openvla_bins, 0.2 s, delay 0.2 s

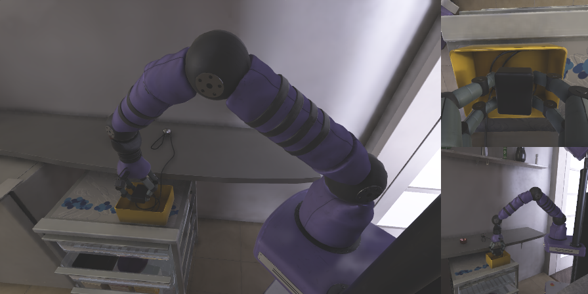R -261 151 670, -4 82 58, -100 -7 3, 38, tips 18 -27 146, 18 28 146, -18 27 146, -18 -27 145. Camera 1281, 5 -81 -58

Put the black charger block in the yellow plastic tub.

129 141 140 128 129 129 48 128 128 128 128 128 128 128 128 128 128 128 128
